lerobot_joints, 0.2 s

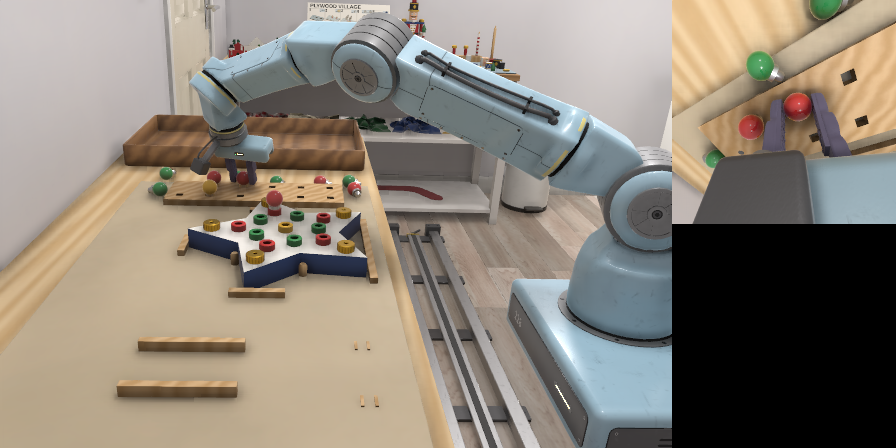R joints 18 64 -29 52 -13 72 52, 645 -397 808, -9 -34 -94, -96 27 -1, 27. Torso joints 409. Base. Camera 497 737 1181, -4 -92 -38, -100 3 3
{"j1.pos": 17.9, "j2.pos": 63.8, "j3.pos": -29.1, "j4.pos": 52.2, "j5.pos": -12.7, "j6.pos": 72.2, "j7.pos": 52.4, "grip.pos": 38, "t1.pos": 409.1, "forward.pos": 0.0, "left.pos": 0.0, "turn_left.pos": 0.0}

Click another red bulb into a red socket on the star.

{"j1.pos": 18.0, "j2.pos": 63.9, "j3.pos": -29.0, "j4.pos": 52.0, "j5.pos": -12.7, "j6.pos": 72.5, "j7.pos": 52.3, "grip.pos": 0, "t1.pos": 409.0, "forward.pos": 0.0, "left.pos": 0.0, "turn_left.pos": 0.0}
